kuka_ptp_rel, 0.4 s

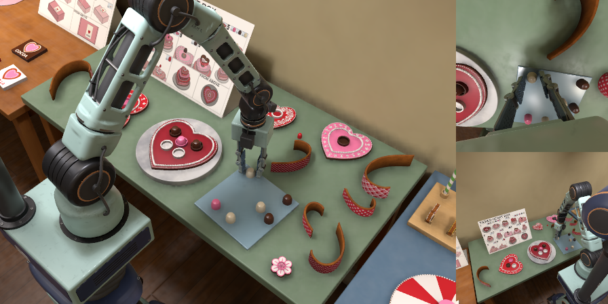R joints 6 35 -9 116 11 30 -42, 452 -104 40, 0 0 -100, 33 -95 0, 37. Torso joints 418. Base. Camera -253 -627 1074, 51 44 -74, 65 -76 -1

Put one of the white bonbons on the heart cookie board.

GRIP(23.5)
